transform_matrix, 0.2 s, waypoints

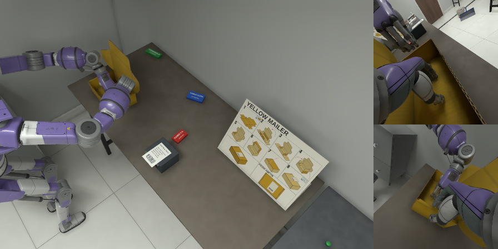R 567 -117 899, 0 0 -100, 4 100 0, 22, tips 15 28 124, 21 65 126, 4 65 125, -13 66 122. L 572 27 819, 0 4 -100, 0 100 4, 50, tips 15 -14 124, 21 -79 125, 4 -80 125, -13 -80 122. Base. Camera 206 -1082 2026, 38 45 -81, 76 -65 0
right matrix: -0.999 0.039 -0.002 0.567 0.039 0.999 0.001 -0.117 0.002 0.001 -1.000 0.899; gripper: 0.022; thumb: 0.015 0.028 0.124; index: 0.021 0.065 0.126; middle: 0.004 0.065 0.125; ring: -0.013 0.066 0.122
left matrix: -1.000 0.001 0.004 0.572 0.001 0.999 0.045 0.027 -0.004 0.045 -0.999 0.819; gripper: 0.050; thumb: 0.015 -0.014 0.124; index: 0.021 -0.079 0.125; middle: 0.004 -0.080 0.125; ring: -0.013 -0.080 0.122
base: 0.000 0.000 0.000

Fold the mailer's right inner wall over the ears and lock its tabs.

right matrix: -0.999 0.038 -0.004 0.569 0.038 0.999 0.004 -0.117 0.004 0.004 -1.000 0.886; index: 0.021 0.066 0.126; ring: -0.013 0.066 0.121
left matrix: -1.000 -0.003 -0.001 0.571 -0.003 0.998 0.068 0.030 0.001 0.068 -0.998 0.809; gripper: 0.053; index: 0.020 -0.083 0.126; middle: 0.004 -0.081 0.127; ring: -0.012 -0.080 0.122
